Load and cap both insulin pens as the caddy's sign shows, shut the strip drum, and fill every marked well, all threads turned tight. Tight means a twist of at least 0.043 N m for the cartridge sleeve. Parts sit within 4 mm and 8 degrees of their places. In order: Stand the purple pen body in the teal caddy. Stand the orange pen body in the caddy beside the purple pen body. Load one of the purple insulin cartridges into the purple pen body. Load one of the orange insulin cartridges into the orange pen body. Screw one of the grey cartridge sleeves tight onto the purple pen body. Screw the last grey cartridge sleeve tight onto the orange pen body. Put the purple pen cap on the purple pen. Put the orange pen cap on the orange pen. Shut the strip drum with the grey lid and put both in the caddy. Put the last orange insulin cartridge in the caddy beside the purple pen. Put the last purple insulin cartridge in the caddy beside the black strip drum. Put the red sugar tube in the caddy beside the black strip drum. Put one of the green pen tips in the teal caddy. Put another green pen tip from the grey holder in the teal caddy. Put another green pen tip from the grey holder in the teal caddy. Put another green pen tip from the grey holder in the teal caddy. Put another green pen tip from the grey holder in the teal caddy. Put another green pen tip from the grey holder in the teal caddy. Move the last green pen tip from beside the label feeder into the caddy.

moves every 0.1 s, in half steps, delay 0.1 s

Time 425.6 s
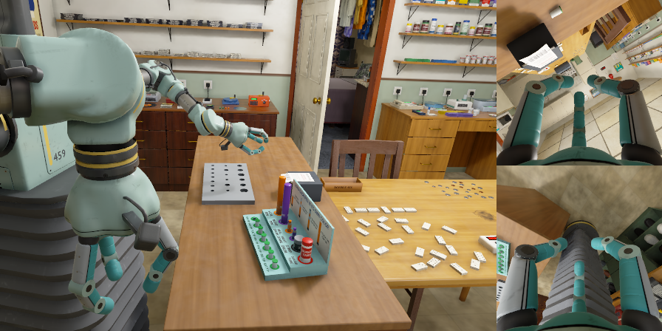C522 R464571331500600500401500485042t500471647i526515647m475515646e407510289 L518599555585540533468490594027t500523646i517490645m483490645e415542568

L547488466529546505500
L548488462533550503500
L548488456539554503500
L546490452543560501500
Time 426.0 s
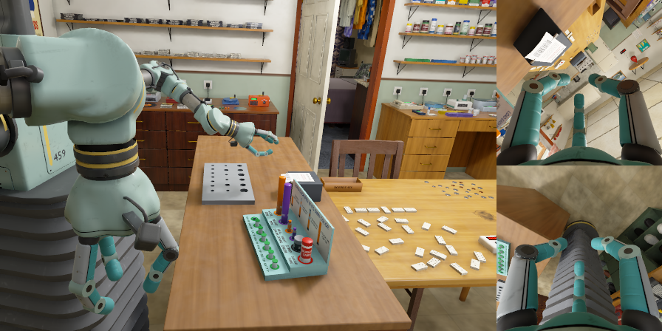C522 R464571331500600500401500485042t500471647i526515647m475515646e407510289 L527597548591538516495472596034t500525647i521488646m479488646e418543568

L540492450546564500500
L535492449550566499500
L527496447552568495500
L521498448555570495500
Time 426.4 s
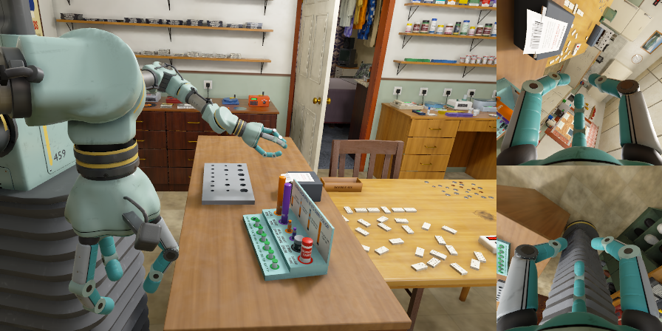C522 R464571331500600500401500485042t500471647i526515647m475515646e407510289 L534596539592537492529447580034t500525647i522488646m479487646e421543567

L510504452556570494500
L503506454555572492500
L495510458552570490500
L486514463550570489500
